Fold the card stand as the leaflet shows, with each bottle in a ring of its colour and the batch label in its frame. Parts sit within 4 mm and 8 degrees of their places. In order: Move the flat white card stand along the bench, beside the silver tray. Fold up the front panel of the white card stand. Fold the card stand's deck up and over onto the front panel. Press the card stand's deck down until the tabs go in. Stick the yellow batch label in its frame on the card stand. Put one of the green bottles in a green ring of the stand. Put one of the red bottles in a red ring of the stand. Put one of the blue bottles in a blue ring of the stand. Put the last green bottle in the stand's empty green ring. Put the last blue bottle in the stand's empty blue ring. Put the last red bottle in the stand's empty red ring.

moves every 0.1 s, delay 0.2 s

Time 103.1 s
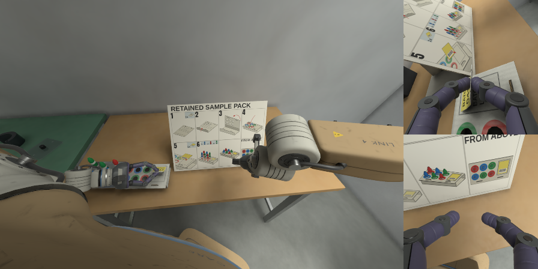C545 R542609320510584553598499482028t500477646i500522646e582533269 L452624319585543531507550413000t500507645i500495647e372541295

L500503500481500500500
L500502501482501500500
L501501500489501500500
L500500500496500500500
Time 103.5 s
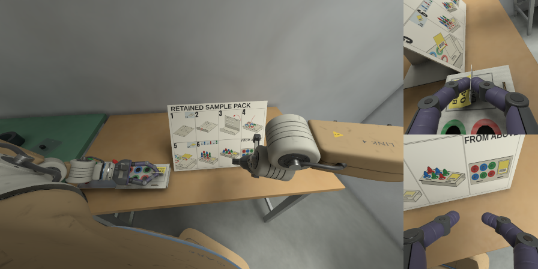C545 R542609320510584553598499482028t500477646i500522646e582533269 L452626320585550519507524403000t500507645i500495647e372538295

L501498499
hold
Lt500502501i500491500
Lt500504502i500489500
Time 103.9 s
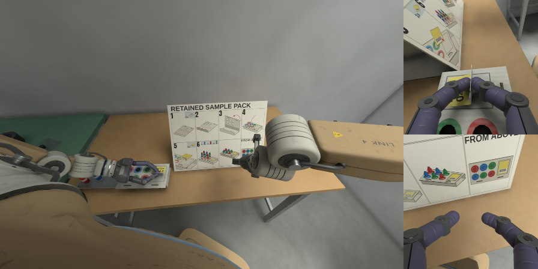C545 R542609320510584553598499482028t500477646i500522646e582533269 L452626320585551515507517402000t500507645i500495647e372538295

Lt500505502i500490499
Lt500505502i500489500
Lt500502501i500486501
Lt500499499i500484501
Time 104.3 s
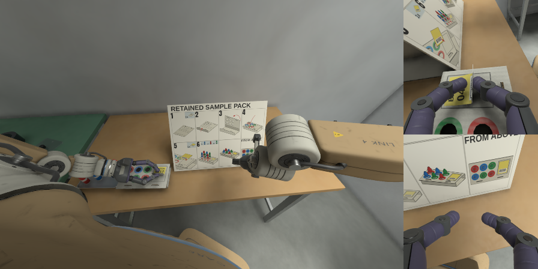C545 R542609320510584553598499482028t500477646i500522646e582533269 L452626320585551515507517402009t500511647i500485646e372538295

Lt500495497i500488501
Lt500492496
Lt500492496
Lt500494497
